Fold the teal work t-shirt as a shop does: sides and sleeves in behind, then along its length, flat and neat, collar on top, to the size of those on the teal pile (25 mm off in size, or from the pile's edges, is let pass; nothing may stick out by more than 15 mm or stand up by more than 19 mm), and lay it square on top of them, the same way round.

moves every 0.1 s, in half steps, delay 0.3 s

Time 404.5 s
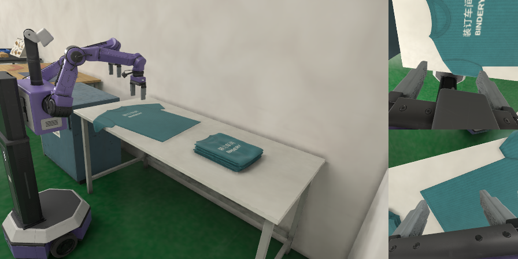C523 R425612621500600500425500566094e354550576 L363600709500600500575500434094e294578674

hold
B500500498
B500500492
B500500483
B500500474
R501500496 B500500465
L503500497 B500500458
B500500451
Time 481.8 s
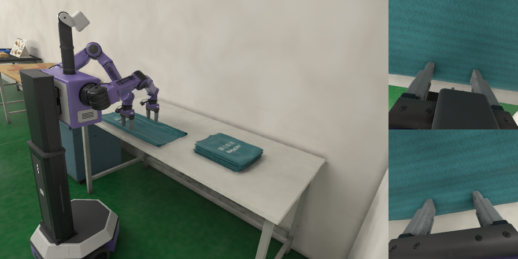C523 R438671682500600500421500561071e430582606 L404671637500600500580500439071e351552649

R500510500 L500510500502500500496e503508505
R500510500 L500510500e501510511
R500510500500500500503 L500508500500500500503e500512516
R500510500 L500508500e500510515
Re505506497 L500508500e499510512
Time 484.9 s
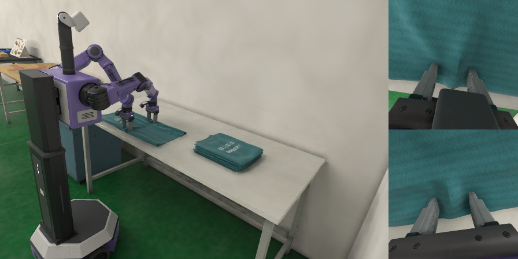C523 R438675682500600500421500561047e430584606 L404675637500600500580500439047e352555651

R500508500500500500490
hold
hold
R500508500498500501493 L500508502500500500492
hold
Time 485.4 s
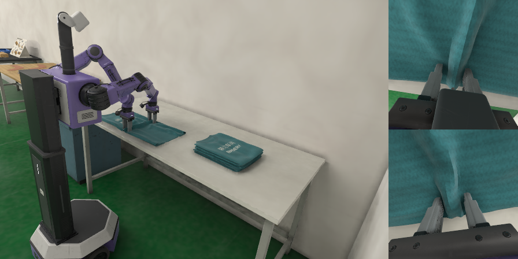C523 R438675682500600501421500561040e430584606 L404675636500600500580500439040e352555651

R500508500500498500492 L500506502500500500493
R500508500500498500500
R502508500500500500493 L502506500500500500492
hold
R502510500500500500492 L502506500500500500493
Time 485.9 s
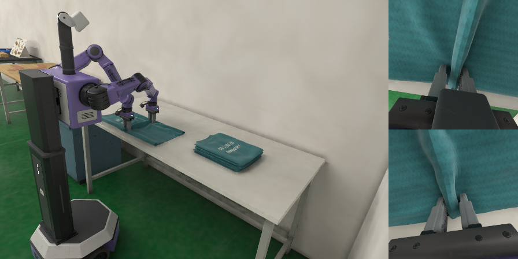C523 R438675682500600500421500561026e430584606 L404675637500600500580500440026e352555651

hold
R500508500500500500493 L500508500500500500493
R500508500498500500493 L500508500498500500493
L500508502
L500506502
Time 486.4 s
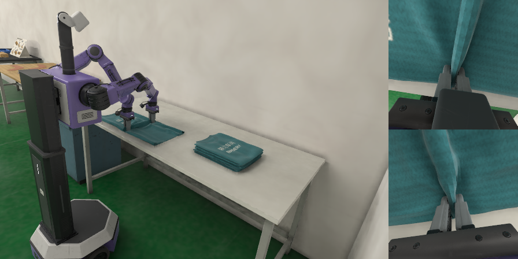C523 R438675682500600501421500561007e430584606 L404675636500600501580500440009e352555651

L500506502500500502500
hold
L500508502
hold
hold
